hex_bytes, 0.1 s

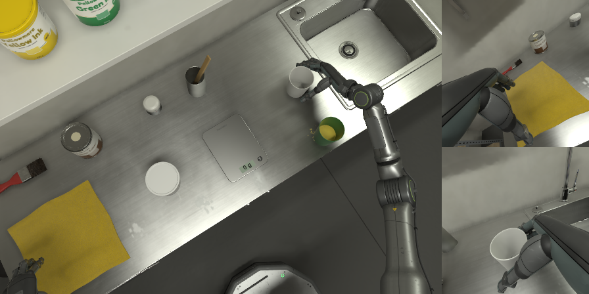R 300 1189 526, -74 67 -3, -3 0 100, 114, tips 18 -13 147, 25 124 148, 5 125 149, -15 125 145, -33 123 122. L -500 1064 -153, 0 100 0, 53 0 -85, 114, tips 18 13 147, 25 -124 148, 5 -124 149, -15 -125 145, -33 -123 122. Camera 1267, 0 97 23, 100 0 0

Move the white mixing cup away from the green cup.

800800800800800800000800800800800800800800800800800800800800800800800800800800800800000800800800800800800800800800800800800800800800
